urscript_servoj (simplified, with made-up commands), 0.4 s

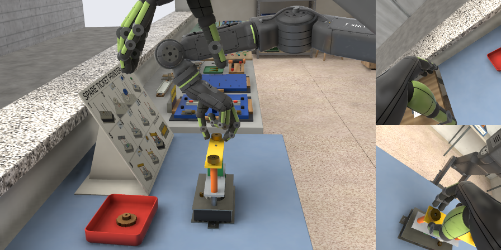R joints 100 34 -115 50 122 -115 -159, 495 -344 152, 0 0 -100, -99 12 0, 32, tips 15 23 124, 24 70 126, 7 70 125, -10 40 66, -21 39 60. L joints 111 20 -72 80 -107 99 -124, 551 67 410, 0 0 -100, -100 0 0, 96, tips 15 12 123, 21 -106 124, 4 -106 125, -13 -107 122, -28 -104 102. Torso joints 415. Base. Camera 503 619 513, 6 -94 -33, -100 -5 -3
right: servoj([1.7423, 0.6018, -2.0153, 0.8705, 2.1274, -2.0100, -2.7807])
right: rq_move(171)
right: set_thumb([0.015, 0.023, 0.124])
right: set_index([0.024, 0.070, 0.126])
right: set_middle([0.007, 0.070, 0.125])
right: set_ring([-0.010, 0.040, 0.066])
right: set_little([-0.021, 0.039, 0.060])
left: servoj([1.9381, 0.3544, -1.2638, 1.3888, -1.8695, 1.7212, -2.1709])
left: rq_move(0)
left: set_thumb([0.015, 0.012, 0.123])
left: set_index([0.021, -0.106, 0.124])
left: set_middle([0.004, -0.106, 0.125])
left: set_ring([-0.013, -0.107, 0.122])
left: set_little([-0.028, -0.104, 0.102])
set_torso([0.415])
set_base([0.000, 0.000, 0.0000])

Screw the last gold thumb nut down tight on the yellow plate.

right: servoj([1.7651, 0.5879, -2.0672, 0.8886, 2.1182, -2.0025, -2.8644])
right: rq_move(170)
right: set_little([-0.021, 0.039, 0.059])
left: servoj([1.9378, 0.3542, -1.2639, 1.3878, -1.8697, 1.7206, -2.1716])
set_base([0.000, 0.000, 0.0005])
